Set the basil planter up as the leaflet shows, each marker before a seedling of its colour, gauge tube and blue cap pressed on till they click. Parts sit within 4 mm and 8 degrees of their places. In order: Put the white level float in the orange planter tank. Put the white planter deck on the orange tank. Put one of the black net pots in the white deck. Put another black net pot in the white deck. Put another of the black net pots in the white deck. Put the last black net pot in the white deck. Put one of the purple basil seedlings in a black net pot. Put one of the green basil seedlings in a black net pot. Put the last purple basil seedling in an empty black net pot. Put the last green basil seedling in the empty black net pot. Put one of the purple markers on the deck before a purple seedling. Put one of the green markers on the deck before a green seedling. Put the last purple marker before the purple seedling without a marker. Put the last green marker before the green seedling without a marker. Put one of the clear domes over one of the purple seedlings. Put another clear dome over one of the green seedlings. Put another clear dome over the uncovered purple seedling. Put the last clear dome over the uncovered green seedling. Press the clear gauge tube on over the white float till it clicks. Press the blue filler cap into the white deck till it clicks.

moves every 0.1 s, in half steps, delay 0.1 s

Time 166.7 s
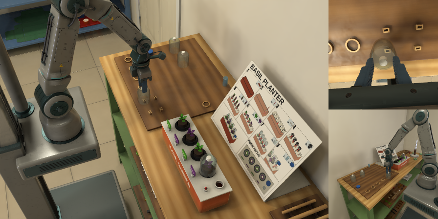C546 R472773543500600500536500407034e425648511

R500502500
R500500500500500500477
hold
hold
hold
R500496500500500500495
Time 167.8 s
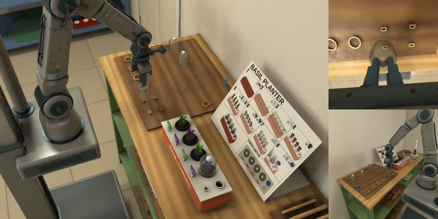C546 R474759540500600500536500407014e416644505

R537416440
R543430430
R548438422
R550446418
R553452415
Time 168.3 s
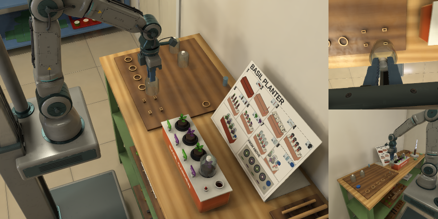C546 R485740521500600500536501407014e410643498

R553460412
R555466411
R554470409
R556474408
R555480407
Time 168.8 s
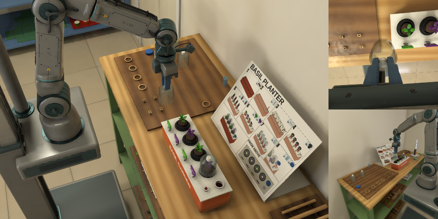C546 R498731497500600500536500407014e416644496

R557484406
R557488406
R557492406
R557500406
R557506406
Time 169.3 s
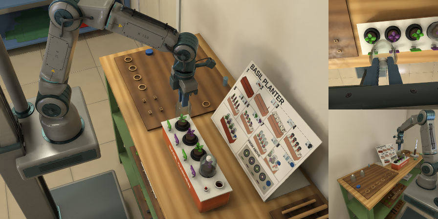C546 R513728472499600500536500407014e431648492

R554518409
R549530417
R535540441
R520542466
R507526489
